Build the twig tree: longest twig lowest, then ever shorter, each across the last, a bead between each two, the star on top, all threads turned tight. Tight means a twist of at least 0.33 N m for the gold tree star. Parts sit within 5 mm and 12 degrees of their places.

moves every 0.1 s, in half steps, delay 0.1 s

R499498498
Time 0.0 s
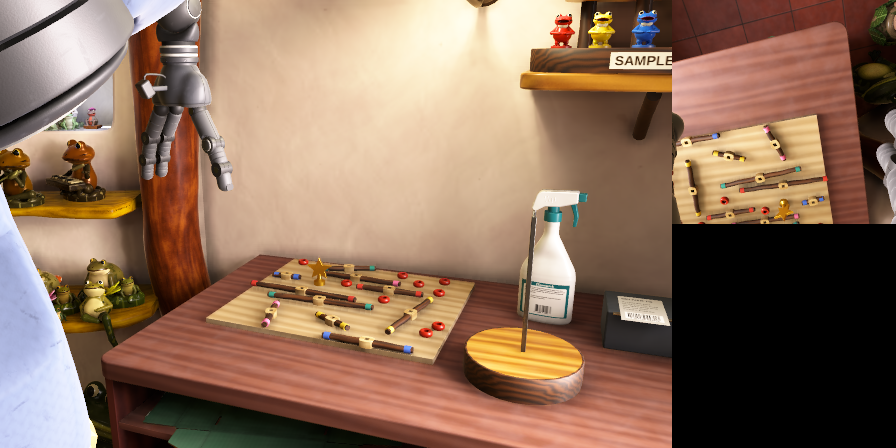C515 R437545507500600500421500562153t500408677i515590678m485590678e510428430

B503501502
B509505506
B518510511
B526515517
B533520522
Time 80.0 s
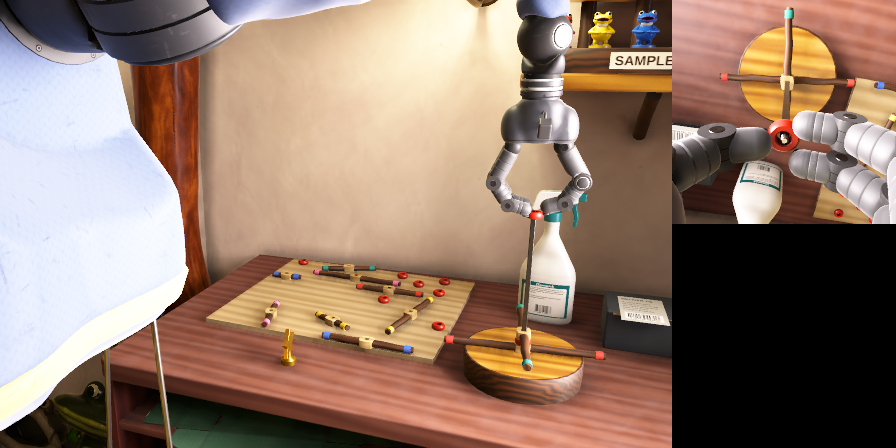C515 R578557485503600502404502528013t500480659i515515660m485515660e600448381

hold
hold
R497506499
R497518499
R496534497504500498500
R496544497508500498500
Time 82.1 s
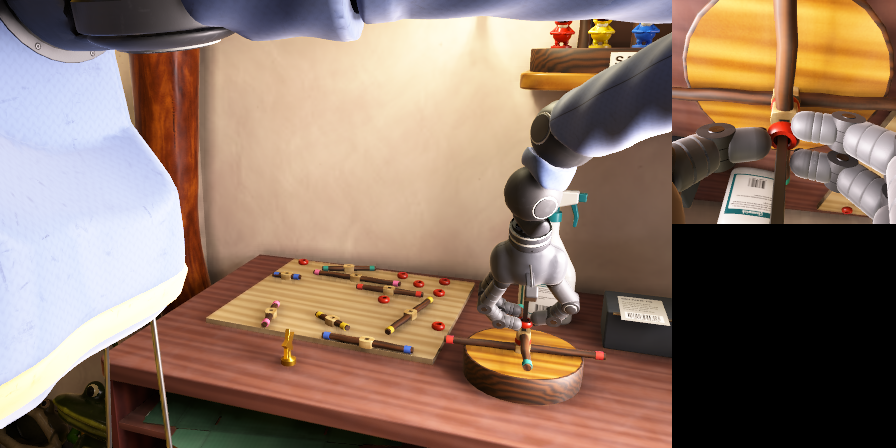C515 R578604484514590540404502529013t500479659i515514660m485516660e602478358

hold
R496498500
hold
Rt500502500m500497499
Rt500501500m500499500
Rt500499500i500501500m500501500
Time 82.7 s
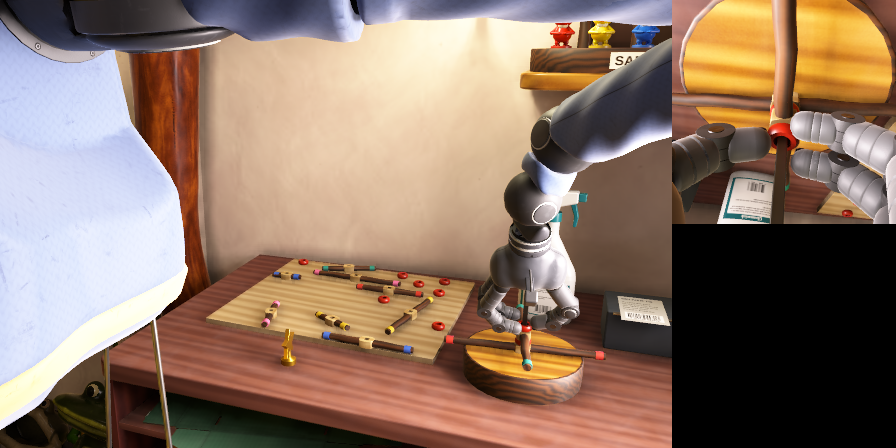C515 R578605484514590540404502529013t500479659i515514659m485516661e602479358

R497498499t500498500i500503500m500503500
Rt500496500i500504500m500504500
Rt500493500i500510501m500509500
R497496499t500495499i500510500
R494490492i500508500m500506499
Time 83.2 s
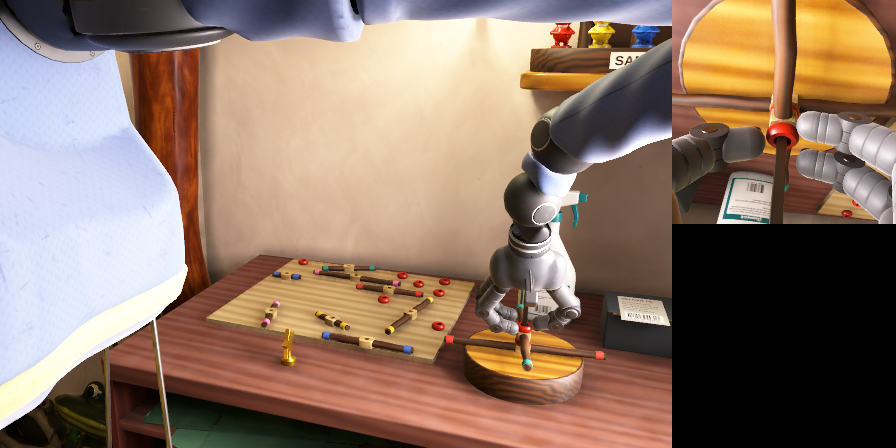C515 R578606484514590540404502529025t500474659i515520660m485522661e602479358

R488484486500502500500i500504500
R477478478502508499500
R466474477500512500500
R451474492501518502500
R438480516500524504500
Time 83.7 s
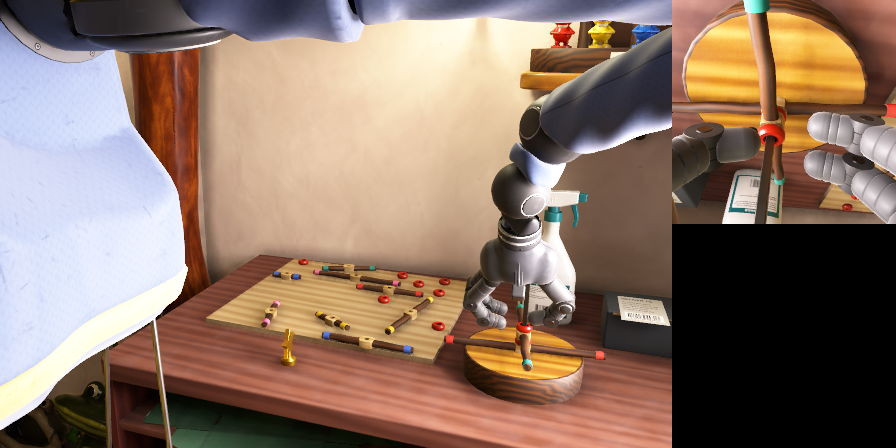C515 R572601480517590540407502536031t500472658i515526660m485526660e601479355

R434492543501530506500e512500602
R434498563501532506500
R438502572501532506500
R445504578501532506500
R448506578501532506500e484490652
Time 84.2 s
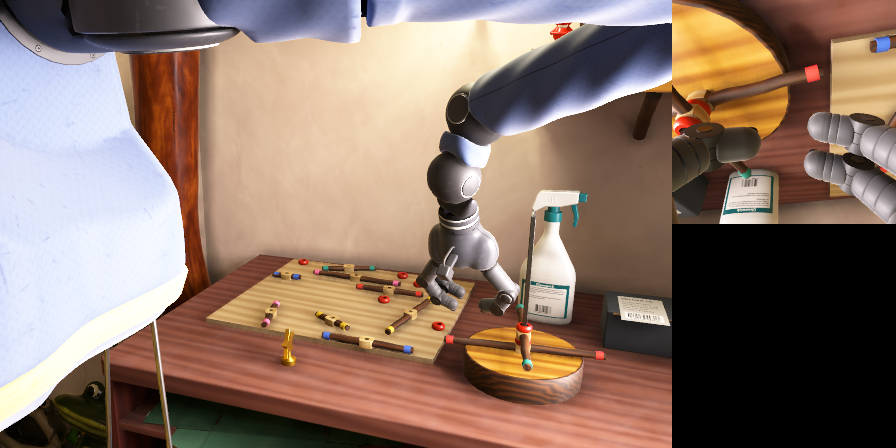C515 R556600495522591536421495561032t500472658i515526660m485526660e603477385

R450506582500532504500
R451506588502534504500
R451508593503536505500
R451508593503536505500e451504636
R453508596502536504500
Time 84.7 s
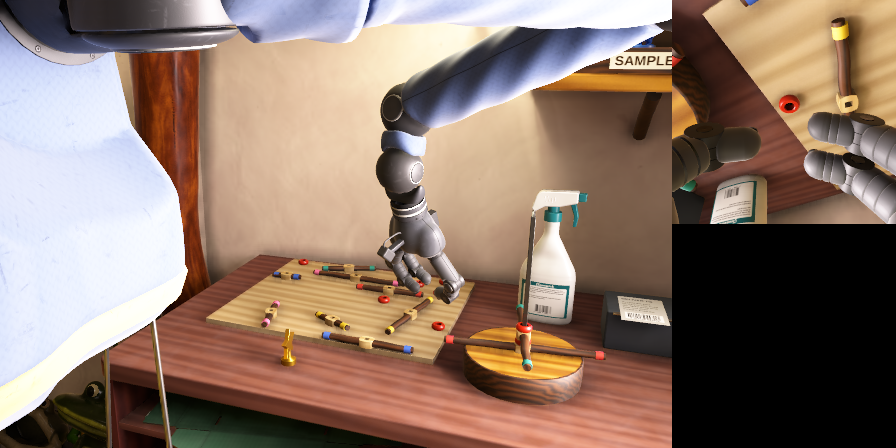C515 R543603519528592529445490583032t500472658i515526660m485526660e595477427

R453508596502538504500
R453510596503538505500
R455506600505536504500e435520601
R456508597505536504500e430514597
R456508597505536502500e421504599
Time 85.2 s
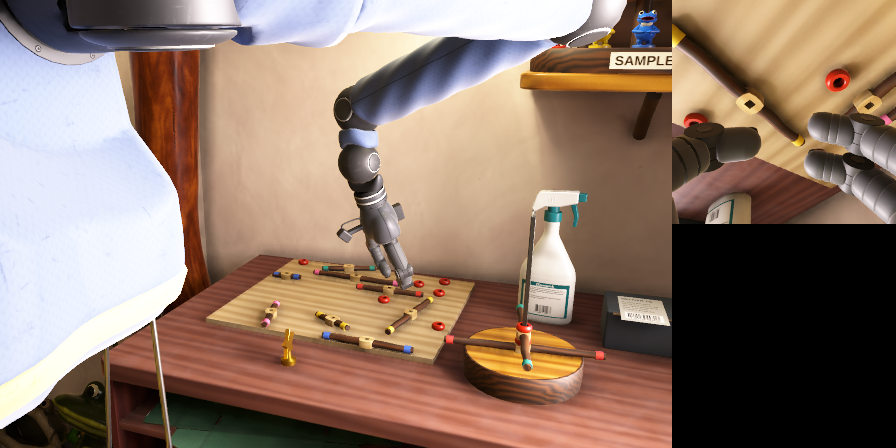C515 R531607546532593520478487597032t500472658i515526660m485526660e577480461

R456506597505536502500
R456506599506536504500e410490591
R458506598506536504500e409494585
R457506596508534503500
R460514588506532504500
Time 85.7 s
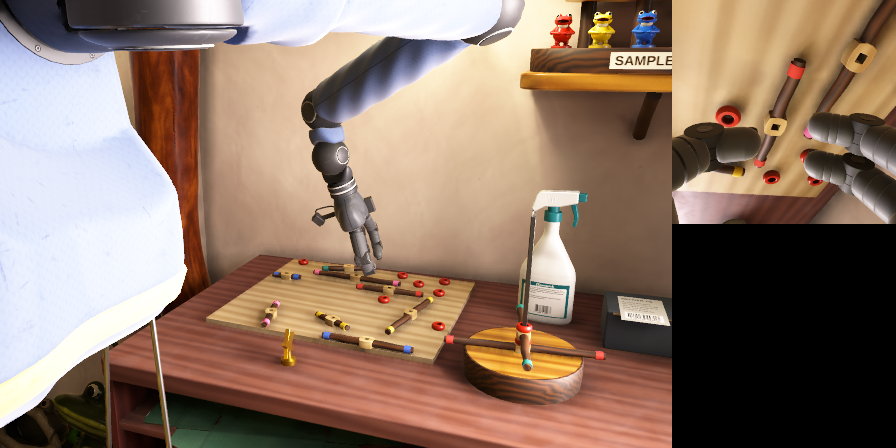C515 R519609574534593512514483598032t500472658i515526660m485526660e552479487

R467518576505528502500
R472522559505524502500
R482524539504516500500e447532532
R491524518504508498500
R497516504502504499500
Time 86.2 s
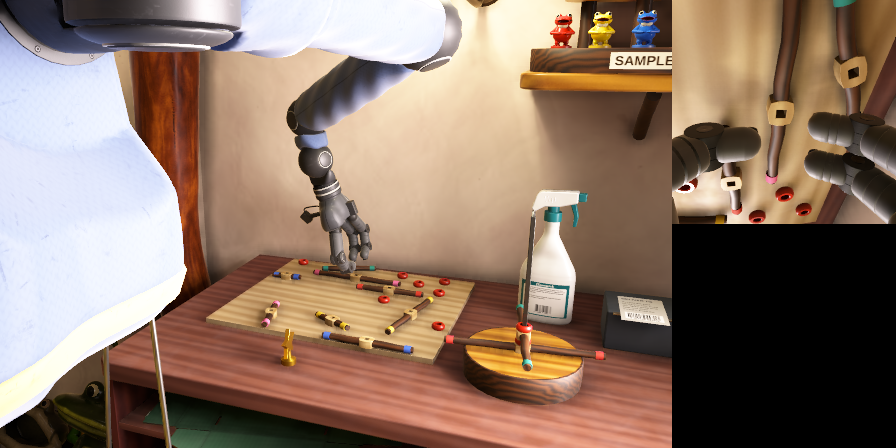C515 R512616591534594507536480591032t500472658i515526660m485526660e533489500

R500506500
R497500499
hold
hold
R496504497
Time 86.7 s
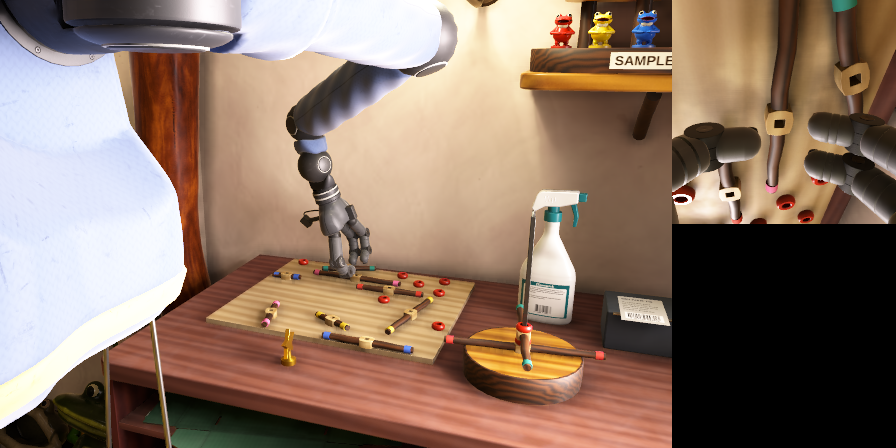C515 R512618591535594507537480591032t500472658i515526660m485526660e532491501

R498510496
R498516496
R499520498
R497516499
R497508499
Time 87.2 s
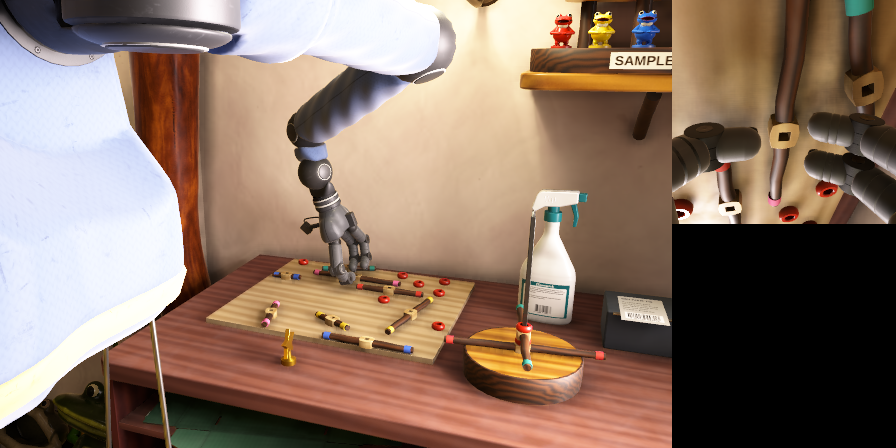C515 R512622591535594507537480591032t500472658i515526660m485526660e531493501

R497502499
hold
hold
Rt500506500i500496500m500496500
Ri500495500m500495500
Rm500495500
